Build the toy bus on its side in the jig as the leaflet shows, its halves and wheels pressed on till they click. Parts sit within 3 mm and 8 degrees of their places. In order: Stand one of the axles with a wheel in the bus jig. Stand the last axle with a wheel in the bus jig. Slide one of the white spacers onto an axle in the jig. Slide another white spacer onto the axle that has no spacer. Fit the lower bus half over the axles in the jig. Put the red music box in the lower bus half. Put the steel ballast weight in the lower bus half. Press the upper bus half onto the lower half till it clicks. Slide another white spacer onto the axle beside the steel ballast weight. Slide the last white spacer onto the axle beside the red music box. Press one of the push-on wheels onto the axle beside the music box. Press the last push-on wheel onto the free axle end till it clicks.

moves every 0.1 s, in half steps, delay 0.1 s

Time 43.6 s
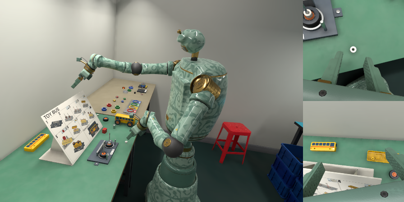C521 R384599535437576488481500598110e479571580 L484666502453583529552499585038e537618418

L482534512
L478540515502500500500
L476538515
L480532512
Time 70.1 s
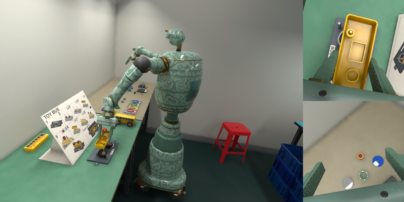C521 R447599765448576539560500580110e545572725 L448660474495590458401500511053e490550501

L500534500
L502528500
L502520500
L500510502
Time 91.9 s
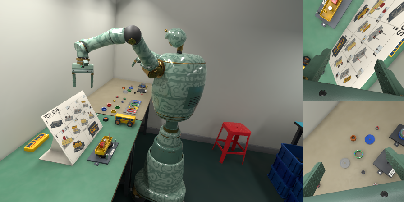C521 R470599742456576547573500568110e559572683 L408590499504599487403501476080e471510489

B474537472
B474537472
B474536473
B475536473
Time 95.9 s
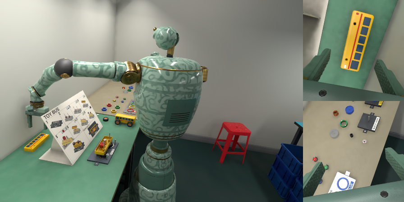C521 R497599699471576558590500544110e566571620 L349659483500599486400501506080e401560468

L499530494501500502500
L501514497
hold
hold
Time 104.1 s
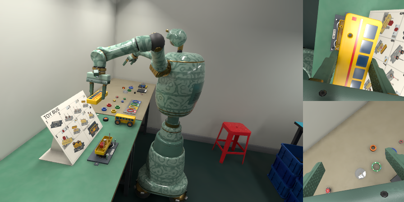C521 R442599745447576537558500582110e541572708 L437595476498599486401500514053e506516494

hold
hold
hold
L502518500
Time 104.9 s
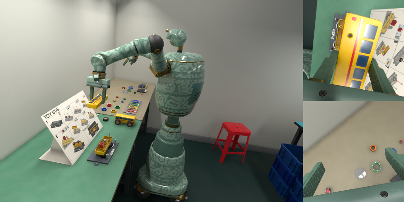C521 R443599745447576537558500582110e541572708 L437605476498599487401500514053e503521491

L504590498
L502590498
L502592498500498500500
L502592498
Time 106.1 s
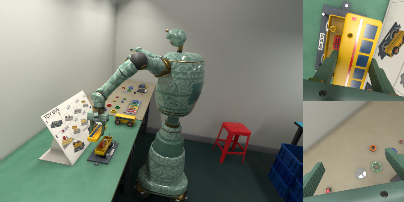C521 R442599745447576537558500582110e541572708 L438649475499599487401501512053e487541488

hold
L516500498
L530502498500500502500
L536502498
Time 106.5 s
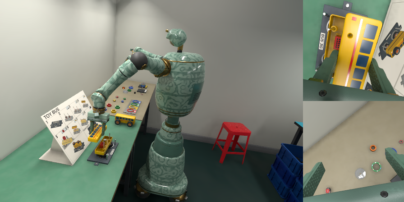C521 R442599745447576537558500582110e541572708 L440650475499599486401500512053e489539487

L538502496
L530506498
L520510498
L510512500
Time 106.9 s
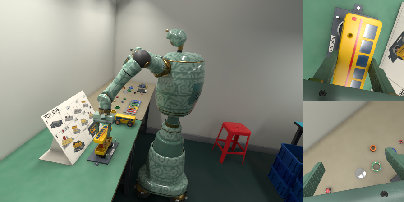C521 R443599745447576537558500582110e541572708 L448651474498599487401500511053e491538487

L504514500
L502520500
L500526500
L500530500
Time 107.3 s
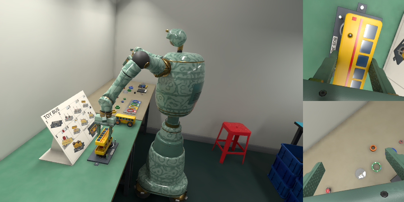C521 R442599745447576537558500582110e541572708 L448655474498599487401500512053e488540487

L500532500
L500530498
L500524500
L502518500
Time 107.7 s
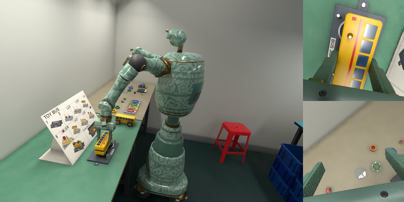C521 R442599745447576537558500582110e541572708 L448662474498599487401500512053e485545488

L502516500
L500520500
L500526500
hold
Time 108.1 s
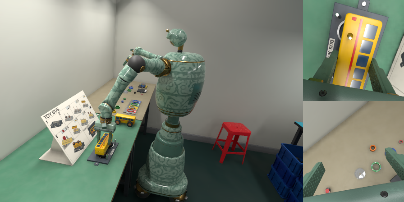C521 R443599746447576537558500582110e541572708 L448663474498599486401499511054e484546488

hold
hold
hold
L500510500500500500500
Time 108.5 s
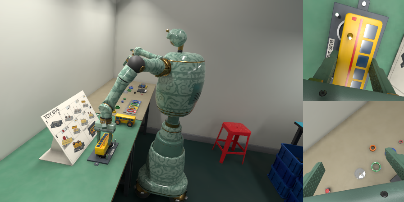C521 R443599746447576537558500582110e541572708 L448664474498599486401499511054e484546488

L500500500500500500513
L500498500
hold
hold
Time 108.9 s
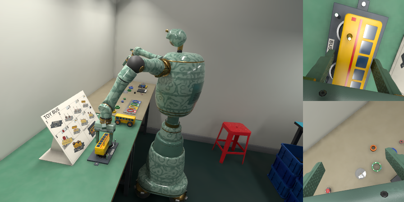C521 R442599745447576537558500582110e541572708 L448664474498599486401499511067e484545488

L500494500
L500478500
L500460504498502500500
L496446524496512502500
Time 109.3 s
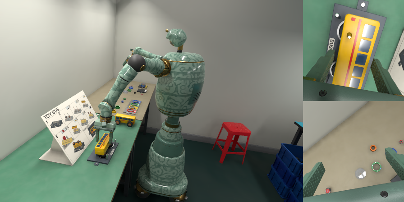C521 R442599745447576537558500582110e541572708 L448659474497599485401499512067e486542488

L488442546494522502500
L481452570492534502500e512468506
L477466588492542502497e504484504
L475474594490546504500e494494504
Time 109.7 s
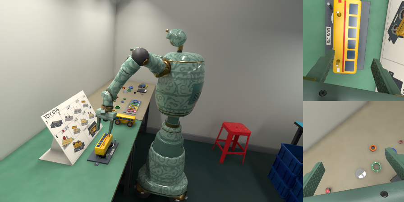C521 R443599745447576537558500582110e541572708 L444649489492598481407499536063e489535489

L475478596490548506497e488504504
L473484600490548506500e482516502
L473490600492546506495
L473494600492546508500
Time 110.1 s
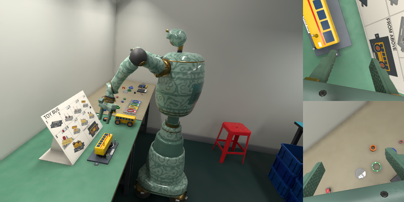C521 R443599745447576537558500582110e541572708 L438645511480596479426499567055e485538490

L473498600492548510494
L473500602494548510500
L473500602496546510495
L473500602496548510500
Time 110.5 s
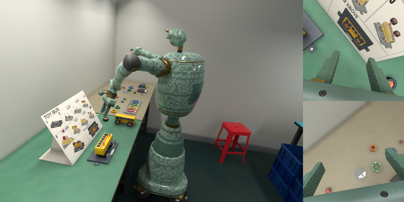C521 R442599745447576537558500582110e541572708 L432645534466593484455499589044e476547492

L473500604496548512497
L473508602496546512500
L475518600498546512500
L475530598500546512500
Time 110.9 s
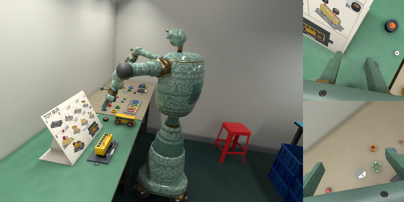C521 R442599745447576537558500582110e541572708 L426647557455589496490500600041e467562498

L477538596502544512500
L479544594502542512500
L481550590502540510500
L481552574502532508500e478552542
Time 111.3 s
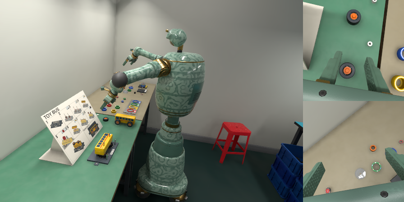C521 R442599745447576537558500582110e541572708 L421657578449585513523499597041e460578507

L478548552502524506500e484540536
L478538530500514504500
L484528512
L492514502
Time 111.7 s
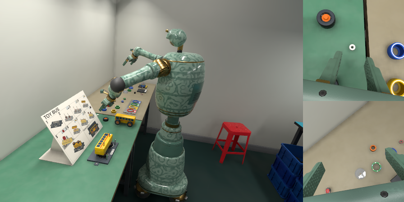C521 R442599745447576537558500582110e541572708 L417665586448583519534500594041e458584513

hold
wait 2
L500500498
L498502498
L492512500
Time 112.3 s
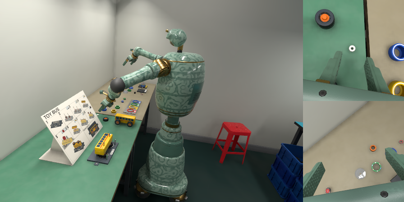C521 R442599745447576537558500582110e541572708 L416666586448583519534500594041e458585514

L484522504
L480528506
L476532506
L478532506502500498500
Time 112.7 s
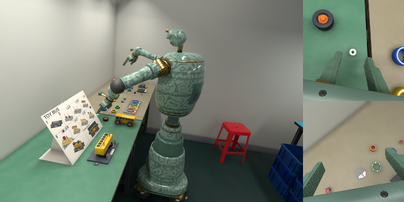C521 R442599745447576537558500582110e541572708 L412671587448583519534500594041e457589517

L480528506
L486522506500500500500
L490516504
L494508502
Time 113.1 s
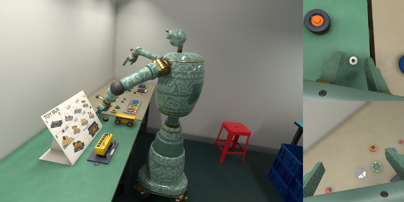C521 R442599745447576537558500582110e541572708 L408678589449584519534499594041e457593521

L498502500
hold
L502498500500500500468
hold
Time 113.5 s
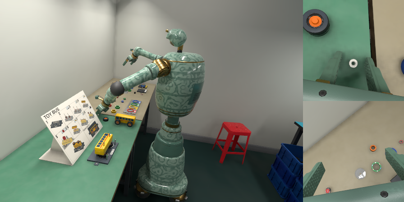C521 R442599745447576537558500582110e541572708 L407678589449584519534499594037e457593521

hold
hold
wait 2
L502480496500498500500
L506460488500496500500
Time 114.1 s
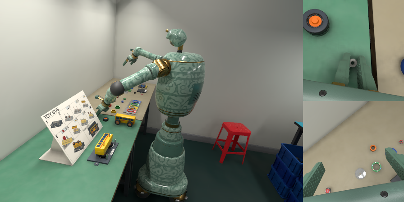C521 R442599745447576537558500582110e541572708 L408678589449584519534499594014e457592520

L518456464500488500500
L530458440500480500500
L537460424500474500500
L541464414500470500500
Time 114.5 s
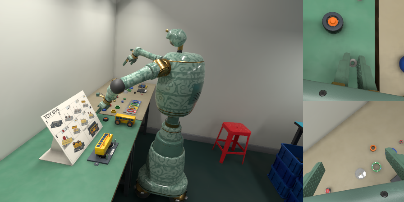C521 R442599745447576537558500582110e541572708 L412668579447584513523499597014e459583510

L543470410498470500500
L543472410498470500500
L545476408500468500500
L547480406500468498500
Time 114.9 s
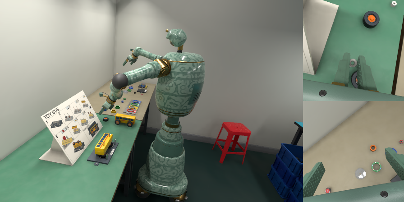C521 R442599745447576537558500582110e541572708 L421661560445583501500499600014e464570501

L547482406498468498500
L547482406498468500500
L547484406498468500500
L547482406500468500500
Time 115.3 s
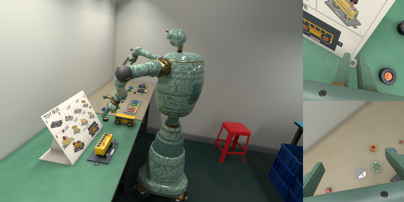C521 R442599745447576537558500582110e541572708 L432657539446583487476500597014e469557496

L547482406500468500500
L547482408498468500500e528446486
L547480408498470500500
L549478410500470498500
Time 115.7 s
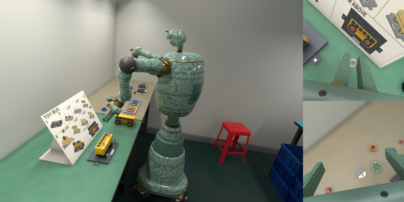C521 R442599745447576537558500582110e541571708 L442653518451583474453500588014e476544493

L547478410500468498500
L547478412500468500500
L543480422498472500500
L535484434498478500500
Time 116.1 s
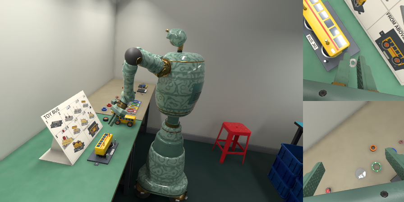C521 R442599745447576537558500582110e541571708 L453648498458583463434500575014e481533493

L522500458500486500500
L510514480500494500500e504510494
L504512492
hold
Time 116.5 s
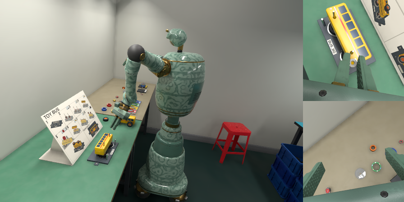C521 R442599745447576537558500582110e541572708 L457649490462583460427500569014e483533492

hold
hold
L488504490
L478508480
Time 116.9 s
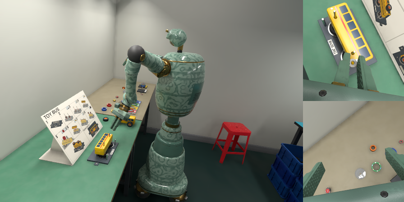C521 R443599745447576537558500582110e541572708 L457649490462583459427500569014e483533493

L480510480
L488512486
L494512492
L500514498
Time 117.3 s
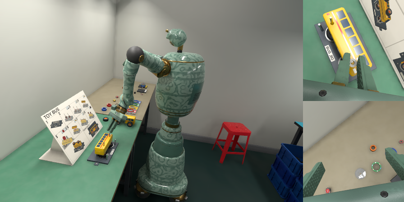C521 R442599745447576537558500582110e541572708 L453651486462583460428500569014e481536492

L500518500
L500520500
L500520500
L500518500
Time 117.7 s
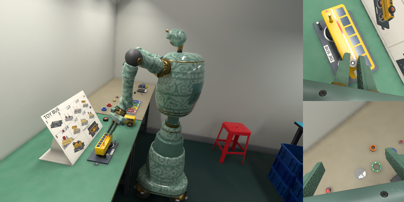C521 R442599745447576537558500582110e541572708 L452656486462583459427500569014e479540492

L502510500
hold
hold
L500500500
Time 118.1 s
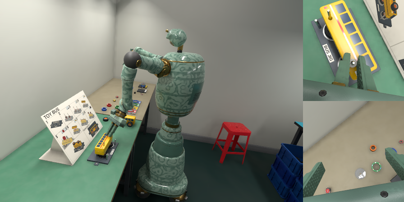C521 R443599745447576537558500582110e541572708 L453658486462583459428500569013e479541492

L500500500500498500514
hold
hold
hold
L502496502
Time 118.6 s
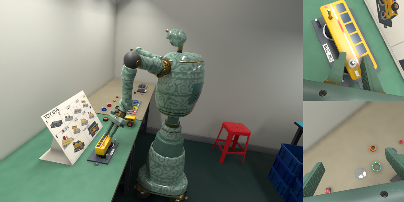C521 R442599745447576537558500582110e541572708 L452658486462583459427500568027e479541492

L510484510
L518472524500502500500
L512474550500508500500
L503482574500512500500
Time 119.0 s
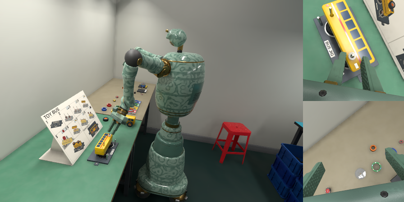C521 R443599745447576537558500582110e541572708 L455653492461583460429500570027e480538492

L491494590500516500500
L479502596498520500500
L477506598500520500500
L477508600500522502500
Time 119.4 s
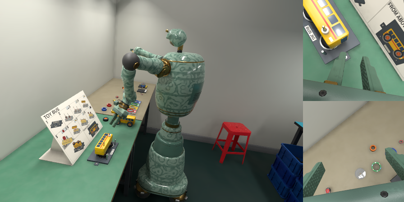C521 R442599745447576537558500582110e541572708 L451653513456583465439501579027e475546493

L471508600500522502500
L463508596500522502503
L455508590500522502500
L447506588500522502503
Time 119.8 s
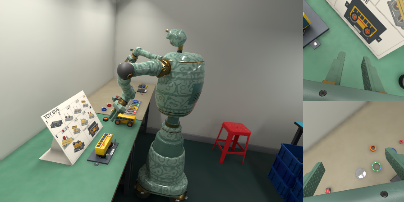C521 R442599745447576537558500582110e541572708 L443655535450582473454501589030e469561496

L443506586500524502500
L439506584500524502503
L439508582500522502500
L439508582500522502503
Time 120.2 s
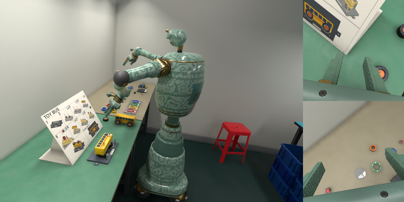C521 R442599745447576537558500582110e541572708 L430657554446582482470501595036e463573503

L437506580500524502500e474536538
L433506577502524502500
L425506569502522502500
L420506561500522502500
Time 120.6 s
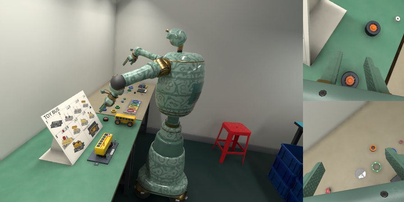C521 R443599745447576537558500582110e541571708 L414659571443581492487501599039e458581512

L416506557500522502500
L412506553502522502500
L410506549502522502500
L414506547502520502500
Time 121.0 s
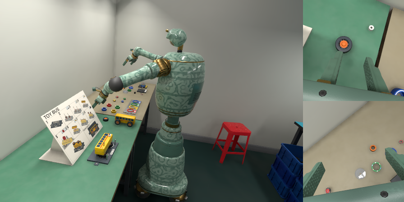C521 R442599745447576537558500582110e541571708 L395660584441581502504500600039e453587522

L424514539500516502500
L436522526500512502500
L456524514
L476522504
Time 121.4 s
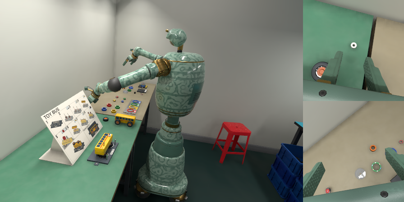C521 R442599745447576537558500582110e541571708 L381665591442581507513500599039e451591532

L490512498
hold
hold
hold
L488516500500502500500
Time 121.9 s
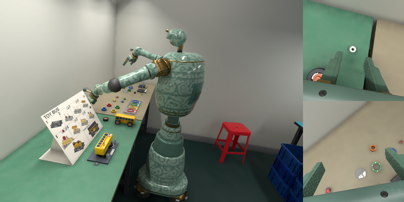C521 R442599745447576537558500582110e541571708 L379666591441581507513500599039e450592533

L476534502
L470540502
L470538502
L476530502
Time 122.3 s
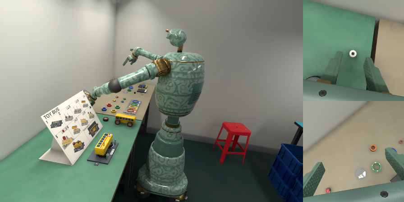C521 R442599745447576537558500582110e541571708 L374674591441581508513500599039e450596542

L482522502502500502500
L490512500
L498504500
L500500500
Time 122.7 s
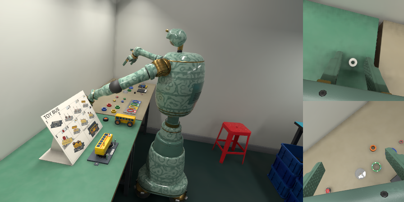C521 R442599745447576537558500582110e541571708 L370678592441580509514499599039e451598546

L500500500500500500470
L500498500
hold
hold
